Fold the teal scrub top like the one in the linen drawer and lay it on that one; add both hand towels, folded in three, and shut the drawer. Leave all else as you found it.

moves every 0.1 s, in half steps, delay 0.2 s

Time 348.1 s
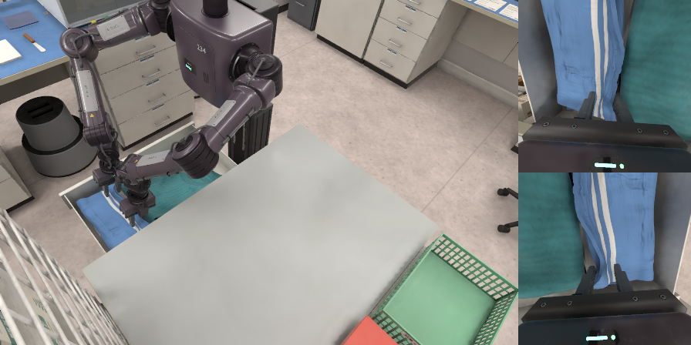C552 R380775432483597485428478435034e371657495 L411775400483597485572523565034e476660387

hold
hold
hold
R508488506501500498500 L508488506501500498503
R513478511504500497504 L513478511502500496504
R514466512504500495500 L514466512504500495500
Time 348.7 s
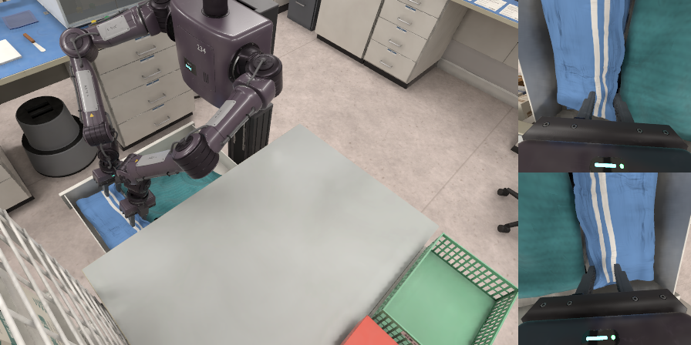C552 R381775432484598485428478435034e371657495 L411775401483597485572523565034e476659387

R516458512504500495500 L516458512507500495500e505472489
R514446512505500494500 L516446512506500492500
R513434511506500492500 L514434512506500492500
R509418509507500495500 L509418509505500494500
R510408507507500495500 L508408506505500494500
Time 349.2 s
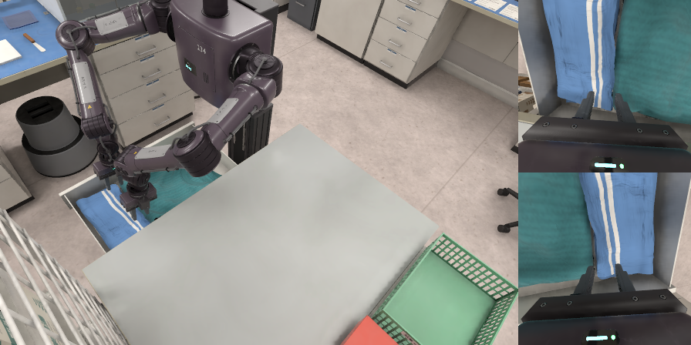C552 R384763435489599489427485434038e368650499 L415763404489599490574515566038e478651383

R508406506506500492500e493450510 L508406506506500492500e509446491
R508410506506500492500e498448508 L509410504506500492500e504448497
R505426504 L505428504
R504450502 L503450504
R504474502 L504474502
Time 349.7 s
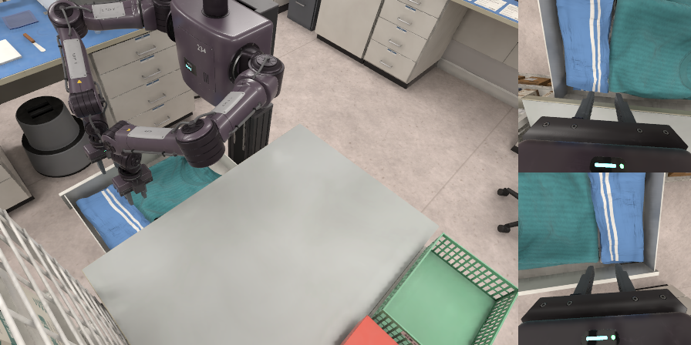C552 R386739436495600495426493433038e366637503 L417739405495600495574507567038e482638381

hold
hold
hold
hold
hold
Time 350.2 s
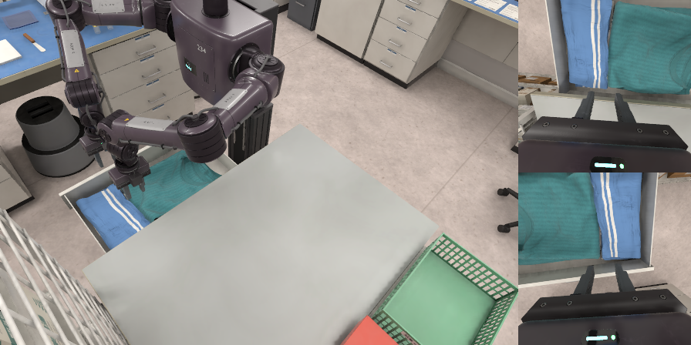C552 R386735437495600495426493433038e366636503 L417734405495600495574507567038e482636381

R501500521497500496500 L513496495
R501500543493500492500 L526496488
R500502564489498486500 L540494482503498499500
R499504575486498482500 L548492479
R501508576485498481500 L552492476501500498500
R502510572485498481500 L550492475501500498500
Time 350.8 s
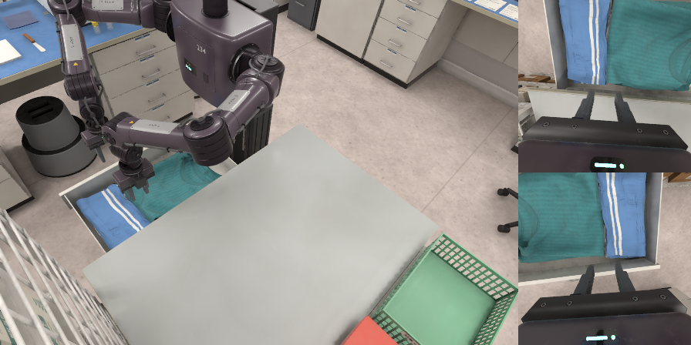C552 R386735447503599489426495433038e363638523 L423734402496600496574506567038e490636377

R504512569485498481500 L550494475e547490485
R505514563485498481500 L553494475501500498500
R504516555486498482500 L553492475502498496500
R506518552486498482500 L550492475
R506520547484500483500 L550494475503500499500
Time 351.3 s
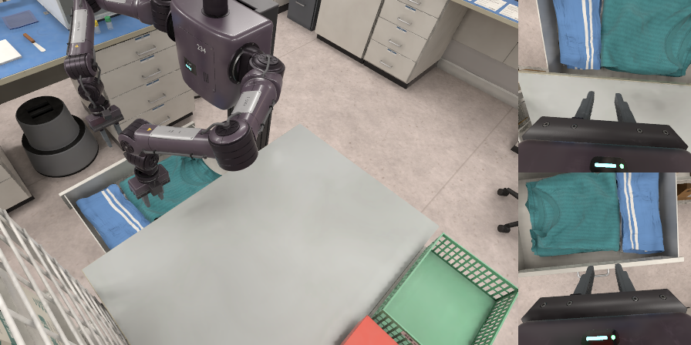C552 R386739466521595475427498432038e368643553 L437732395497600497574504567038e504634373

R505524545484500483500 L553494475503500499500
R504532542486500484500 L553494475
R505542540485500486500 L550494475501500498500
R507548537483500485500 L550494475502500496500e547494501
R507550532483500485500 L550494475502498496500e546492502
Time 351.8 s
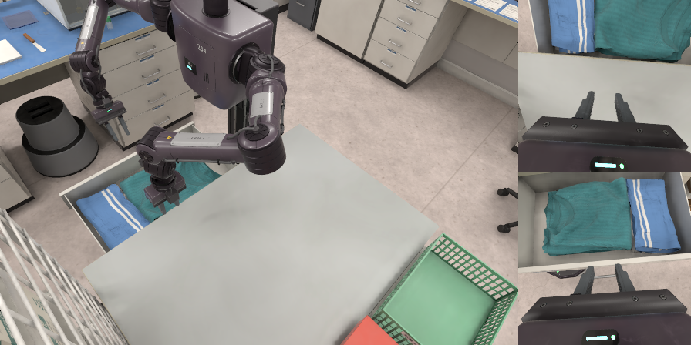C552 R387746478536585462427500432038e376646567 L451730389498600499573502568038e520633372

R507550526483500485500 L538494481
R508546520485500486500 L529496487
R507542512489500490500
R509536504494500495500 L505498498
R511534501e493522483
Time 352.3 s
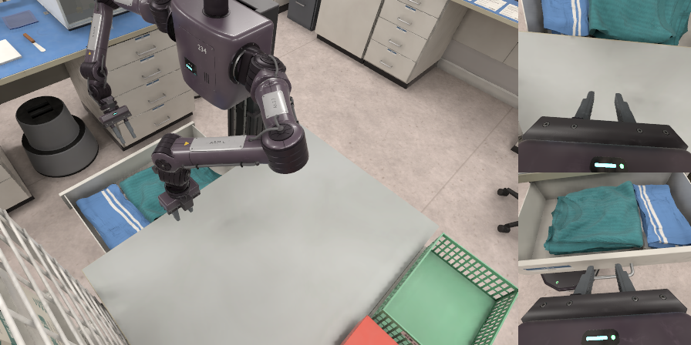C552 R388760486547573450427500431038e375650565 L461729383500600500573500569038e529633373

R514532498498500499500
R517530493
R518526486
R515520487
R512514490
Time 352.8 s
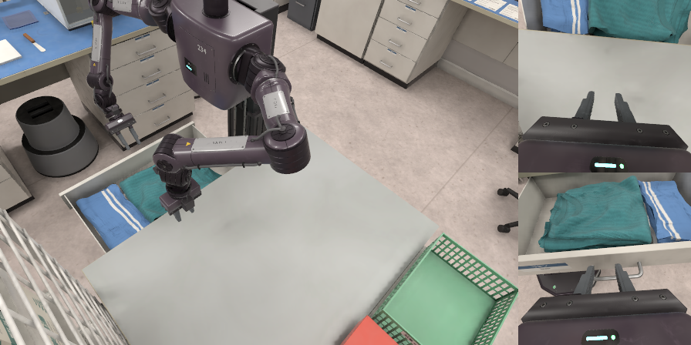C552 R392770485549570448427500431038e373655560 L461729383500600500573500569038e529633373

hold
hold
R502498501
hold
hold
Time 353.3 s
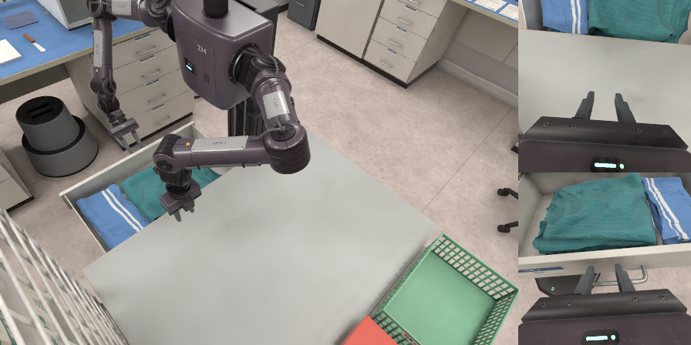C552 R393772483549571448427500431038e372657558 L461729383500600500573500569038e529633373

R504498497
R507498495
R511500492
R512500490
R513498486
R520498483
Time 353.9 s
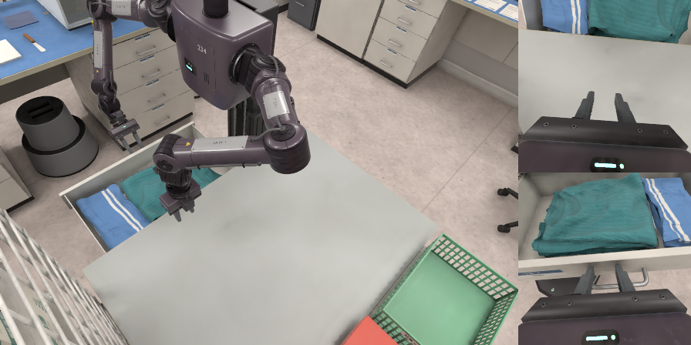C552 R395772482549571449427500431038e372657558 L461729383500600500573500569038e529633373

R525498477
R526498475
R526498475
R525498477
R526498475
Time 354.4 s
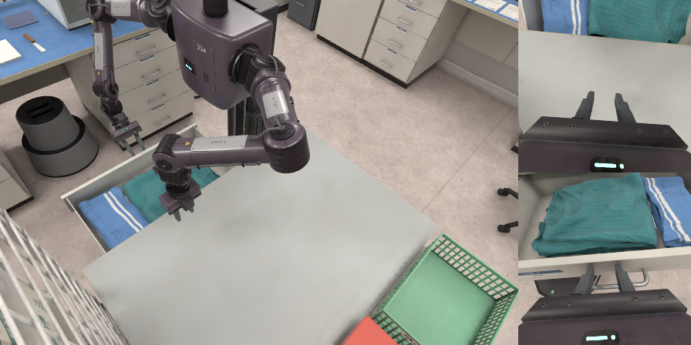C552 R398772478548571449427500431038e371658556 L461729383500600500573500569038e529633373

R527498473
R527498473
R527498471
R530498470
R530498470
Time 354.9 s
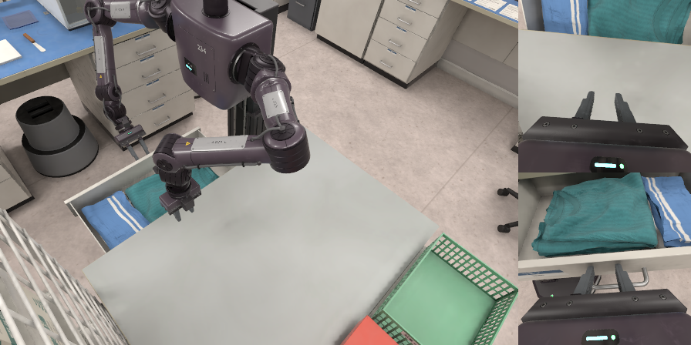C552 R403772472549571449427500431039e370660553 L461729384500600500573500569038e529633373

R530498470
R530498470
R530498470
R531498468e494508472
R532498467
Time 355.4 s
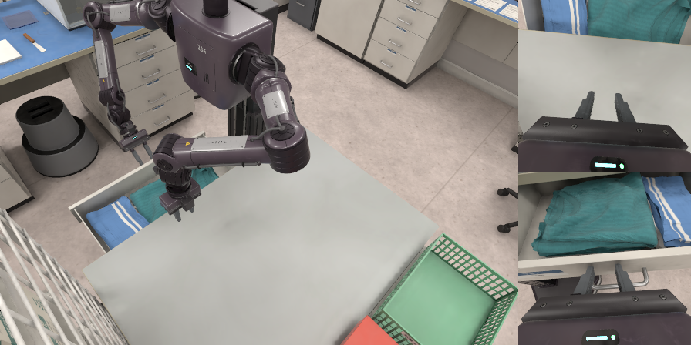C552 R409772466549571449427500431038e370663549 L461729383500600500573500569038e529633373

R533498465
R532498467
R532498467
R535498466
R535498464
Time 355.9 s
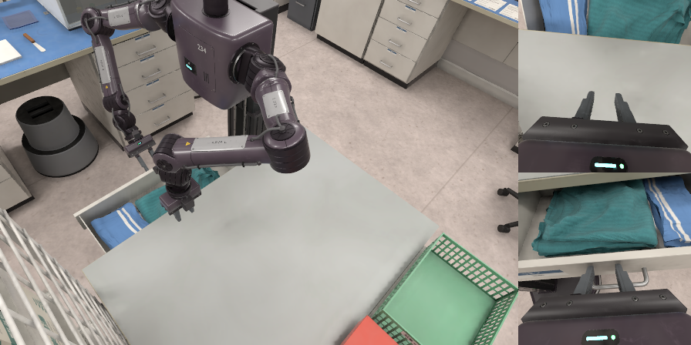C552 R416772459549571449427500431039e369666543 L461729383500600500573500569038e529633373

R536498462
R536498462
R536498462
R537498460
R537498460
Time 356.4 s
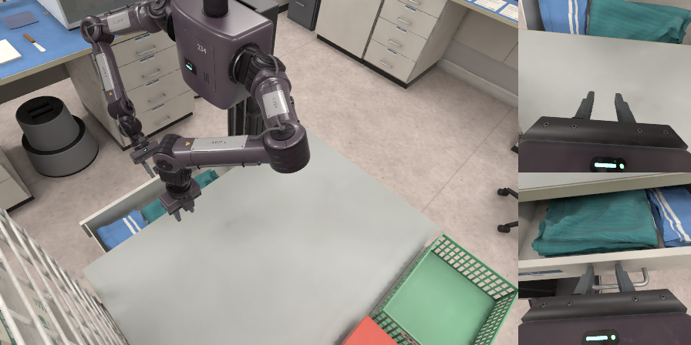C552 R424772451548571449427500431039e369670536 L461729383500600500573500569038e529633373

R537496460e504518460
R538496459e503516457
R541496458
R541496458
R541496458
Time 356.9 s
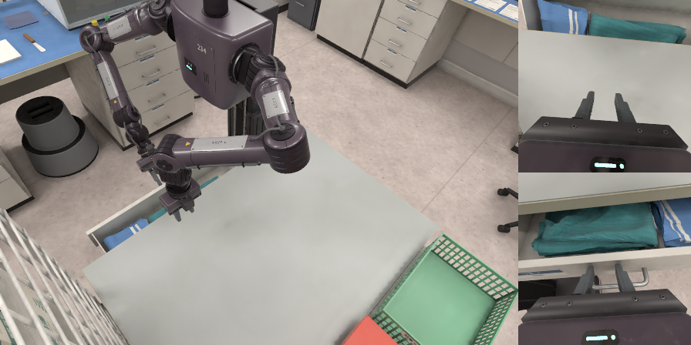C552 R433772441548571449427500431039e370674527 L461729383500600500573500569038e529633373

R542496456
R543496454
R543496454
R543496452e517516451
R543496452
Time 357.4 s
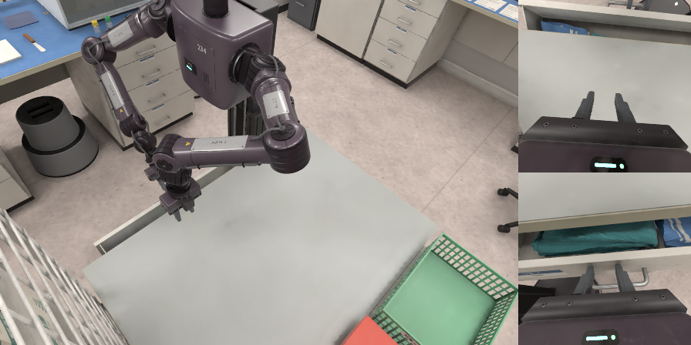C552 R442772431548571449427500431039e373680517 L461729383500600500573500569038e529633373

R543496452
R537496460
R527496471
R515496483
hold
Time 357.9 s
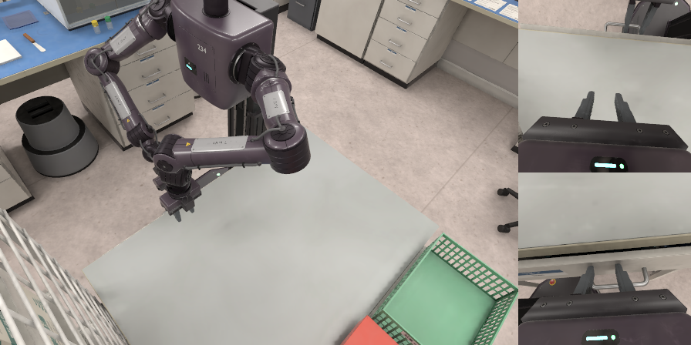C552 R451772422548571449427500431039e378683508 L461729383500600500573500569038e529632373

hold
R506496492
R509496491
R511496487
R513496486
R513496486 L502500501
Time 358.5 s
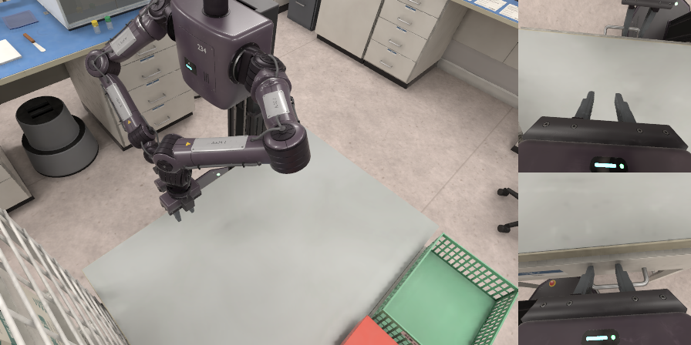C552 R452772421548571449427500431039e378684507 L461729383500600500573500569038e529632373

R513496486
R512496486
R512496486
R513496486
R513496486
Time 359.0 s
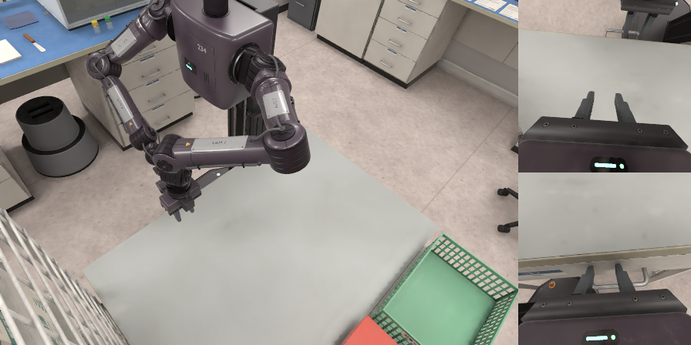C552 R454772419548571449427500431039e379684505 L461729383500600500573500569038e529632373

R511496487
R510496489
hold
hold
hold
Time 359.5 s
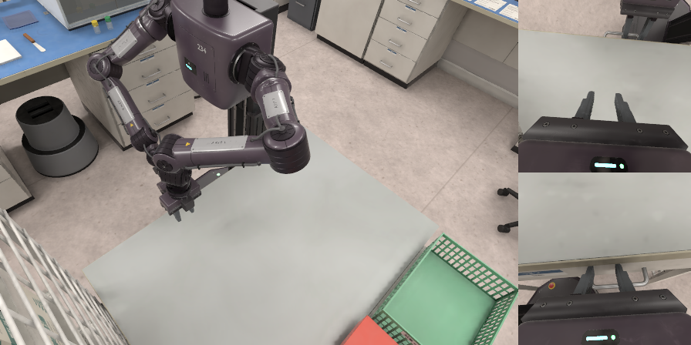C552 R455772418548571449427500431039e380685504 L461729383500600500573500569038e529632373

R504496495
R497496501
R489492513
R480490523500500500503e483486516
R475488528e481482520
R475488528500500500505e482482523
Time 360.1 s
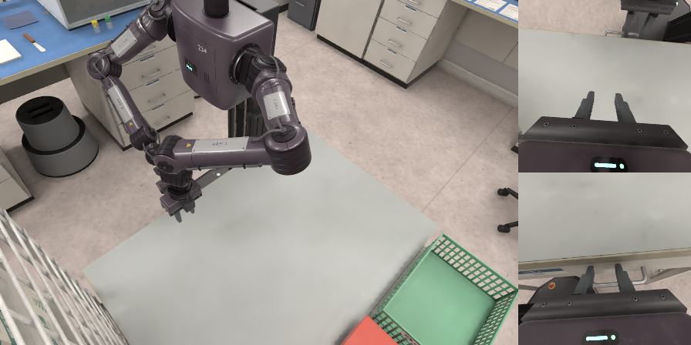C552 R453771420548571449427500431038e378683507 L461729383500600500573500569038e529633373

R475486528
R475484528501500503504
R473480529505500504500
R472474531506500505503
R472468531506500505500
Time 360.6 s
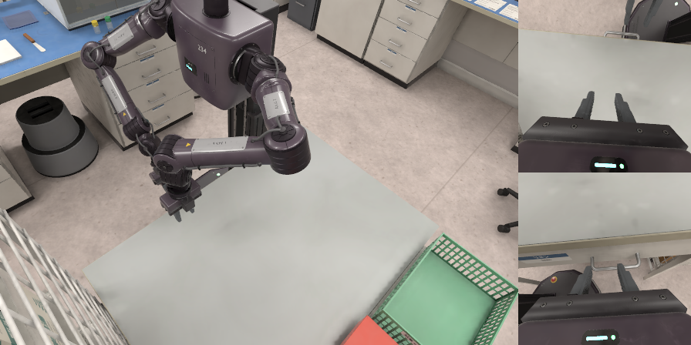C552 R445767428547573450427500431046e373678514 L461729383500600500573500569038e529633373

R470464530505500504503
R470460530505500504500
R470454530506500505503
R469450532506500505500e482454527
R467446531505500504503e483450530
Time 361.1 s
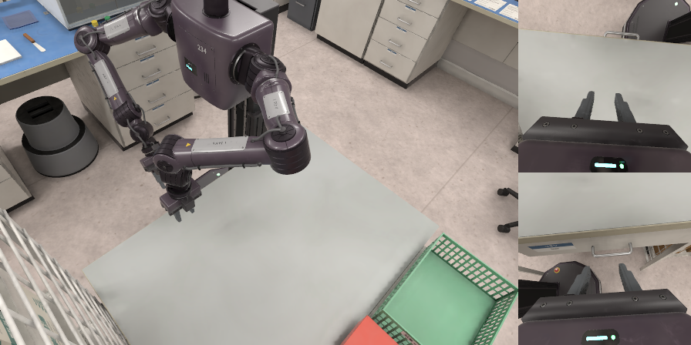C552 R437757435543577454427500432055e368669523 L461729383500600500573500569038e529633373

R467442531505500504500e488454534
R467442531506500505500
R472452524
R480466517504498502500
R493482510
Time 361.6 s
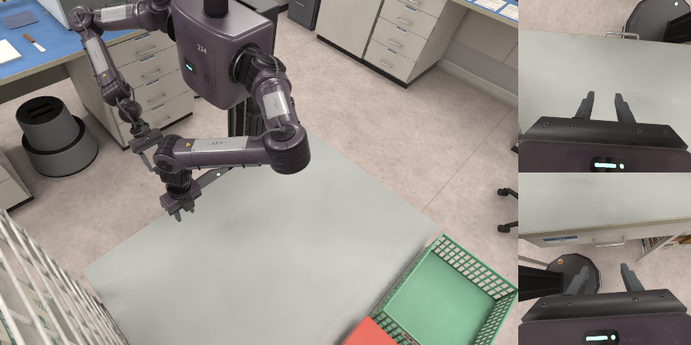C552 R428742443540581457427500432058e365657533 L461729383500600500573500569038e529633373

R499494502
hold
hold
hold
hold
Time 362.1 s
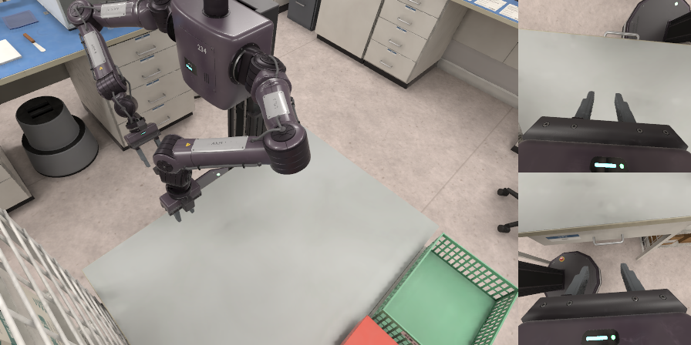C552 R426740444540582459427500431058e365655534 L461729383500600500573500569038e529633373

hold
hold
hold
hold
hold
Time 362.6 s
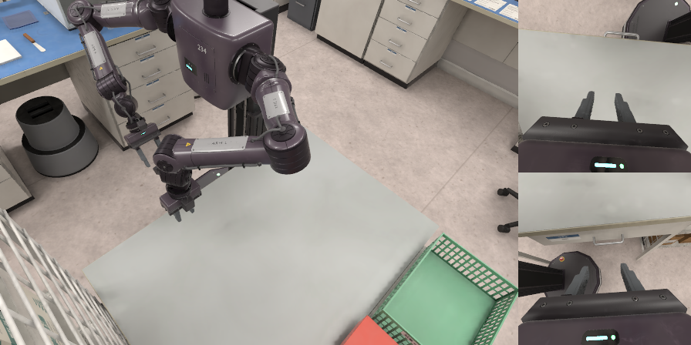C552 R427740444540582459427500431058e365655534 L461729383500600500573500569038e529633373

hold
hold
hold
hold
hold
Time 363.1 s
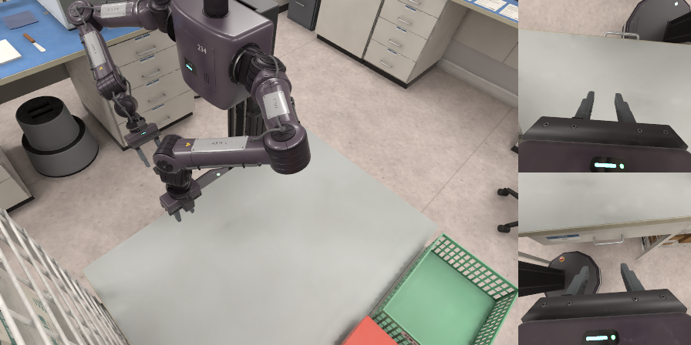C552 R427740444540582459427500431058e365655534 L461729383500600500573500569038e529633373

done
